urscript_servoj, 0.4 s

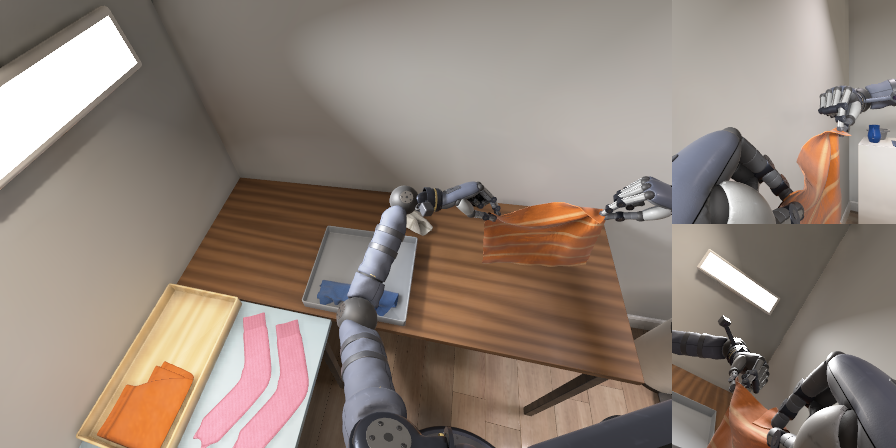R joints 105 45 -122 61 19 72 84, 621 -192 334, 3 75 -66, 16 65 74, 0, tips 15 40 123, 17 53 124, 7 45 63, -10 43 56, -22 42 51. L joints 55 20 -28 69 109 -66 -24, 628 32 294, -21 -80 -57, -60 56 -57, 0, tips 18 -40 123, 17 -54 124, 6 -45 63, -10 -43 56, -22 -42 51. Torso joints 671. Base. Camera 54 213 972, 58 24 -78, 21 -97 -14
servoj([1.8360, 0.7784, -2.1335, 1.0560, 0.3396, 1.2533, 1.4659]) # right
rq_move(255) # right
set_thumb([0.015, 0.040, 0.123]) # right
set_index([0.017, 0.053, 0.124]) # right
set_middle([0.007, 0.045, 0.063]) # right
set_ring([-0.010, 0.043, 0.056]) # right
set_little([-0.022, 0.042, 0.051]) # right
servoj([0.9641, 0.3512, -0.4917, 1.2026, 1.8992, -1.1493, -0.4222]) # left
rq_move(255) # left
set_thumb([0.018, -0.040, 0.123]) # left
set_index([0.017, -0.054, 0.124]) # left
set_middle([0.006, -0.045, 0.063]) # left
set_ring([-0.010, -0.043, 0.056]) # left
set_little([-0.022, -0.042, 0.051]) # left
set_torso([0.671])
set_base([0.000, 0.000, 0.0000])

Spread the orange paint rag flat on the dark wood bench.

servoj([1.7922, 0.7639, -2.1547, 1.0125, 0.3704, 1.2652, 1.4276]) # right
set_thumb([0.019, 0.067, 0.110]) # right
set_index([0.022, 0.028, 0.111]) # right
set_middle([0.007, 0.045, 0.062]) # right
set_ring([-0.010, 0.042, 0.056]) # right
set_little([-0.021, 0.041, 0.051]) # right
servoj([1.0427, 0.3384, -0.5124, 1.1719, 1.8536, -1.2036, -0.5704]) # left
set_thumb([0.019, -0.066, 0.110]) # left
set_index([0.022, -0.028, 0.110]) # left
set_middle([0.006, -0.045, 0.062]) # left
set_ring([-0.011, -0.043, 0.056]) # left
set_base([0.000, 0.000, -0.0002])
